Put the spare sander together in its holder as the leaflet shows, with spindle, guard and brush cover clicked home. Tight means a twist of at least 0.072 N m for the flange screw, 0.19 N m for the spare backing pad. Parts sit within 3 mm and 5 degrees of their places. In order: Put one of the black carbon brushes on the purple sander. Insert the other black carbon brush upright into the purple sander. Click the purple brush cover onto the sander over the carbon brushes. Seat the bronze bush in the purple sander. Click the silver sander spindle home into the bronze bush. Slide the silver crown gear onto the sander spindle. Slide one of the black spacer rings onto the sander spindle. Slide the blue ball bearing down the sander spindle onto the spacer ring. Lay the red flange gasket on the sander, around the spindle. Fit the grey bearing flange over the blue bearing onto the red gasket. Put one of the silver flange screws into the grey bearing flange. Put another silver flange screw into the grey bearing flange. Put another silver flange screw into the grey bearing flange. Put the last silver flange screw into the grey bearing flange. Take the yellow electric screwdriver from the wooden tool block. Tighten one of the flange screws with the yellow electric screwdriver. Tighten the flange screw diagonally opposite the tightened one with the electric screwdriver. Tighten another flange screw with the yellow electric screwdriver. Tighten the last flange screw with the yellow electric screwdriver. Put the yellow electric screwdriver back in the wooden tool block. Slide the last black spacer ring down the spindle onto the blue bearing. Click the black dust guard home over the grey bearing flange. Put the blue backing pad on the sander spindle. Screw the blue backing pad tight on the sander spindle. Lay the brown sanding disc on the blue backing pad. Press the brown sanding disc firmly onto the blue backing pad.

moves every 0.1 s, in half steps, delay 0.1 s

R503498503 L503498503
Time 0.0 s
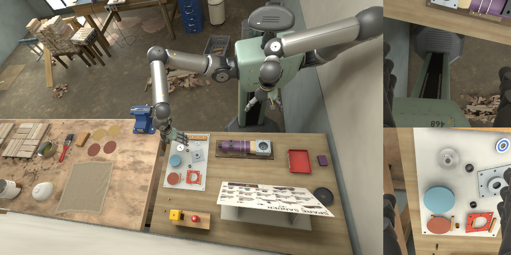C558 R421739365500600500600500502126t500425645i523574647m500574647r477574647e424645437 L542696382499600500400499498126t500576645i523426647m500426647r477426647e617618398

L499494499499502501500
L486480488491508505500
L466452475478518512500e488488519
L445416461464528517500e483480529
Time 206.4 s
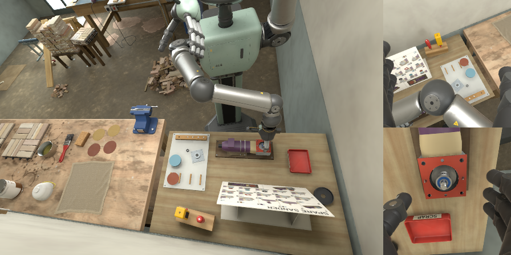C558 R545740358501600502511497599093t500444646i523558647m500554647r477559647e477643375 L467594378465561429416514553126t500576645i523426647m500426647r477426647e559575438

Rt500486499i500527487m500513499r500527488
Rt500492498i500513492r500515490
Ri500507494r500510492
Rt500498499i500505496
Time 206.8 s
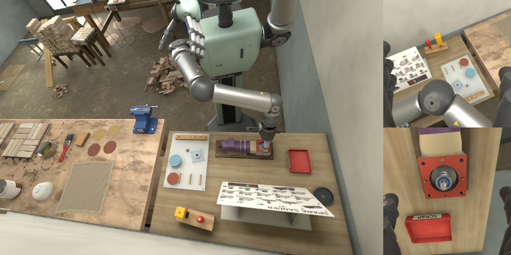C558 R545740358501600503511497599126t500426646i523597633m500574647r477596634e477643375 L467594378465561429416515553126t500576645i523426647m500426647r477426647e559575438

R494496503t500500499m500498500
R477486502500506500500t500504500m500495500e477484496
R453474500500512500500t500508500m500492500
R421466497500518500500t500510500m500490500e424462489
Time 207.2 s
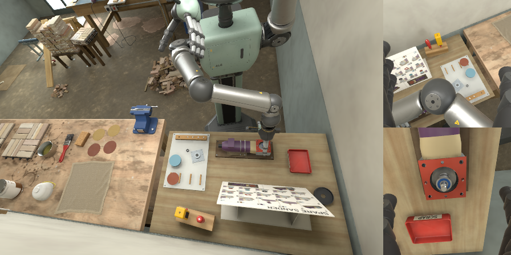C558 R544739359501600503512497599126t500426645i523602630m500573647r477602629e475641374 L467594378465561429416514553126t500576645i523426647m500426647r477426647e559575438

R398464496500524500500t500511500m500489500e401456491
R387466499500532500500t500509500m500489500e391468495
R383470500500536500500t500507500m500489500
R384474498501538501500t500506499m500489499
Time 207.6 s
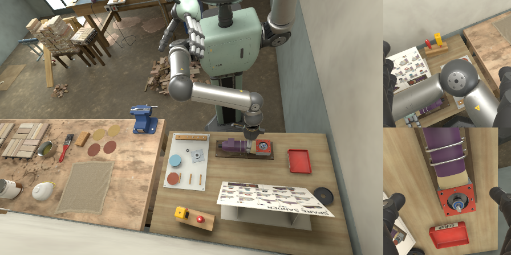C558 R523732357501600502531498595103t500438646i523602629m500559647r477603629e454633372 L467594378465561429417515553126t500576645i523426647m500426647r477426647e559575438

R385476497501542501500t500506499m500489499e395472519
R388482497501544501500t500507499m500489496e399472526
R387486499500544500500t500508500m500489493e397488530
R384496498500544500500t500508500m500489489e394504533
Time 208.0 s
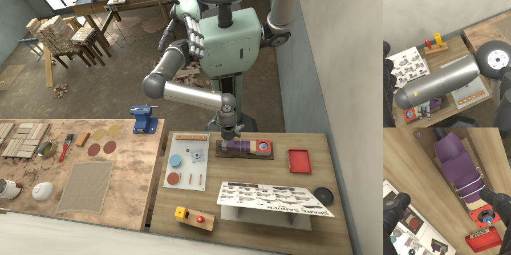C558 R498727356502600501558498581083t500445645i523602629m500546646r477603629e430629376 L467594378465561429417515553126t500576645i523426647m500426647r477426647e559575438

R385504497503544500500t500509498m500490487e401512535
R385518497503544500500t500509495m500496493e407522538
R391532497500542500500t500509492m500496495e418530538
R404552499500540503500t500509489
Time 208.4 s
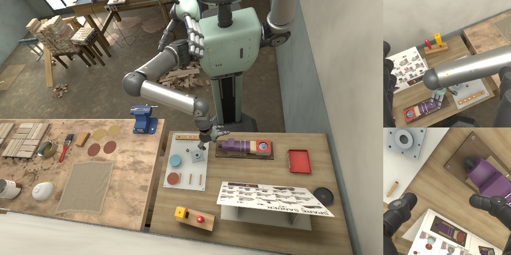C558 R472728355503600501582496557061t500454644i523602629m500532633r477603629e407631384 L467594378465561429417515553126t500576645i523426647m500426647r477426647e559575438

R415570500500538503500t500510487
R438584501500534500500t500508494
R456592500500530500500t500501502i500497503m500495498r500496503
R473582500499522501500t500497502i500501500m500499500r500500501
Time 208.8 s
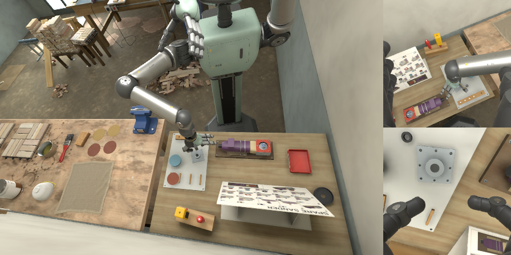C558 R453743354503600501595496532047t500466631i523602629m500531631r477603629e394641390 L467594378465561429417515553126t500576645i523426647m500426647r477426647e559575438

R487566501499516501500t500500497
R497542503t500502497
R500524503500504500500t500502499i500499500m500497499r500499501
R501516501500504500500t500499500i500501499m500501500r500501500
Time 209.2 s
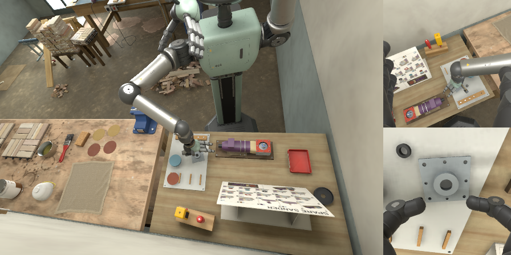C558 R449758354503600501598497519045t500466630i523602630m500529631r477602629e393650389 L467594377465561429417515553126t500576645i523426647m500426647r477426647e559575438

R503516503t500499500m500499500
R501508501t500501498i500504496m500502500
hold
Rt500502499m500501500
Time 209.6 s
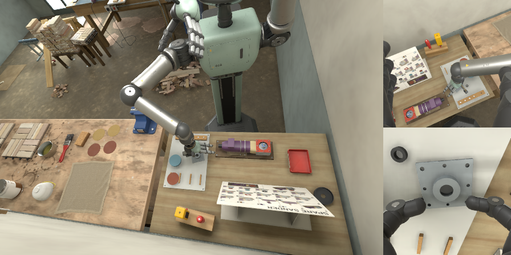C558 R449761354503600501598497518045t500467630i523600632m500529630r477602630e394652388 L467594378465561429417515553126t500576645i523426647m500426647r477426647e559575438

R503498503i500502498
Rr500502498
hold
hold
R504498502
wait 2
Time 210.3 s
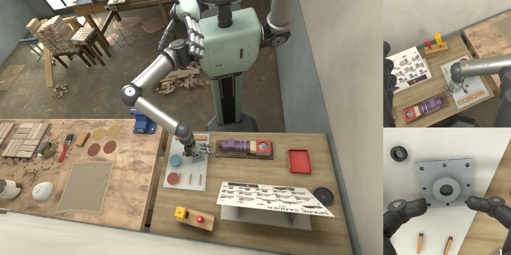C558 R449761354503600501598497518044t500468629i523599632m500530630r477601631e394652388 L467594378465561429417515553126t500576645i523426647m500426647r477426647e559575438

hold
R501510501497502500500
R501522501
R501528504
R503526503500500500500
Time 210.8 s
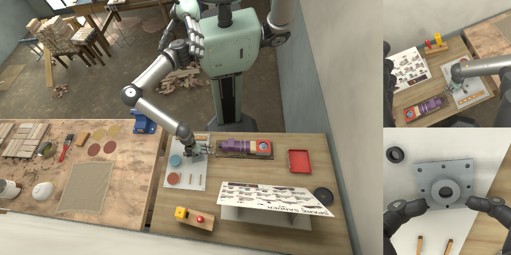C558 R450764354503600500599497517044t500468629i523599632m500530630r477601631e394654388 L467594378465561429417515553126t500576645i523426647m500426647r477426647e559575438

R503522503
R501516501
hold
hold
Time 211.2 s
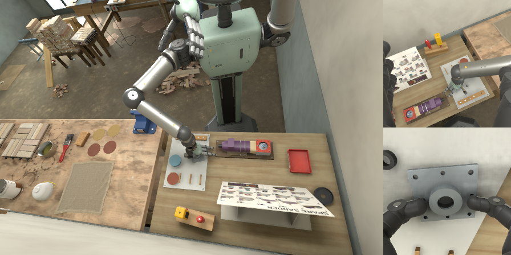C558 R450769354503600500599497517044t500468629i523599632m500530630r477601631e395657387 L467594378465561429417515553126t500576645i523426647m500426647r477426647e559575438

hold
R501498501t500505500i500504497m500497500r500502498
Rt500506500m500495500
Rt500506500
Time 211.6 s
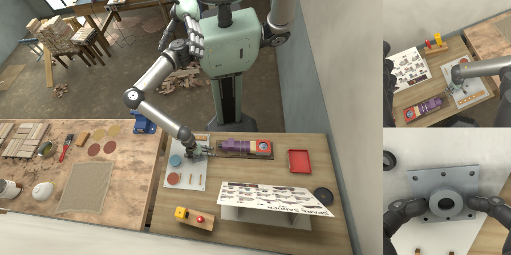C558 R450769354503600500599497517041t500470629i523600632m500529630r477601631e395657387 L467594378465561429417515553126t500576645i523426647m500426647r477426647e559575438

Rm500495500
Rt500499500m500499500
Rt500501499i500498501m500494498r500501499
Rt500505497i500495504m500489495r500498502
Rt500508496i500494505m500486494r500495504
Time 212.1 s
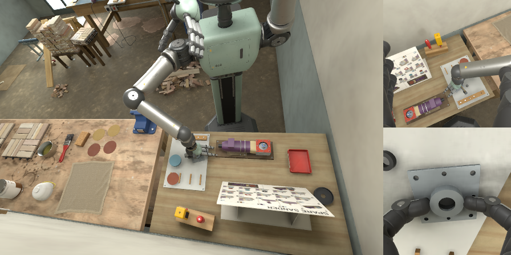C558 R450769354504600500599497517035t500472629i523601630m500525630r477600632e395657387 L467594378465561429417515553126t500576645i523426647m500426647r477426647e559575438

Ri500494505r500493505
Rt500510496i500494505m500487495r500493505
Rt500507498i500493505m500491497r500493505
Rt500504499i500493504m500495499r500493504
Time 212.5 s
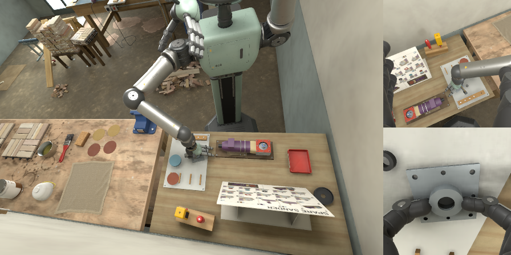C558 R450769354503600500599497517032t500474628i523594636m500523629r477593637e395657387 L467594378465561429417515553126t500576645i523426647m500426647r477426647e559575438

Ri500493504r500493504
R503482503i500493504r500494503
R503454500i500493504m500494498r500494503
R513424491500504500500i500493504r500494503
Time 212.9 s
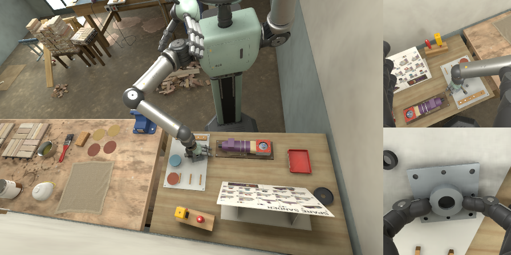C558 R450768354504600500599497517033t500474629i523587640m500524630r477585641e395656387 L467594378465561429417515553126t500576645i523426647m500426647r477426647e559575438

R529400476500506500500i500493504r500494503e517448492
R552396462500506500500t500505498m500492497e538442479
R575408449500508500500t500506498m500490496
R593432447501510501500t500507497m500489495
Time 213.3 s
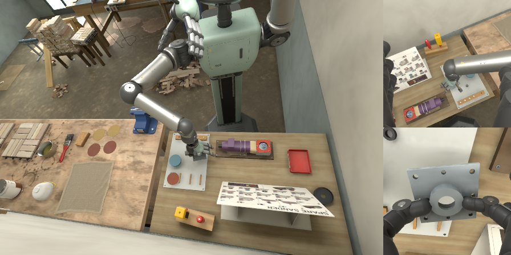C558 R457747348504600499599496513033t500474629i523579645m500524630r477579645e397646386 L466594378465561429417515553126t500576645i523426647m500426647r477426647e559575438

R607446447501510501500t500508497m500488495
R615462456500510500500m500487494
R619474466499510501500t500509496m500486494r500499500e610492460
R625484479499510501500t500510496m500485494e616496466
